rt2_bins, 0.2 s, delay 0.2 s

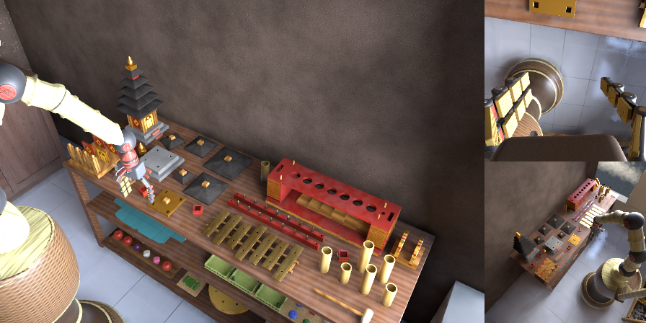R 396 -310 238, 0 -1 -100, -3 -100 1, 104. Base. Camera -479 -1124 1422, 68 29 -67, 37 -93 -2

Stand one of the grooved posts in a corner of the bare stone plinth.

0 146 161 128 127 128 125 167 128 128 128
